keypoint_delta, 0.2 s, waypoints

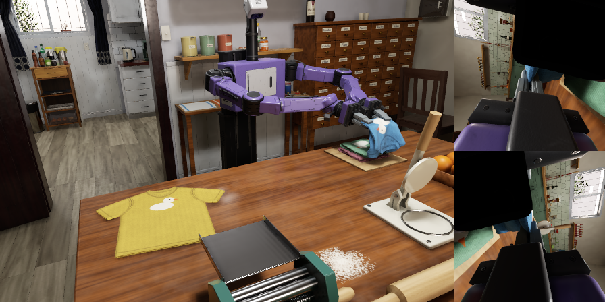R 538 368 1204, 49 23 -84, 9 -97 -22, 9. L 625 370 1240, 24 24 -94, -9 97 22, 10. Base. Camera 531, -2 35 93, 100 5 0

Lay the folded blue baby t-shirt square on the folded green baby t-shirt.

R498499505499498499499507501 L499498505499498499499507501 B500500500
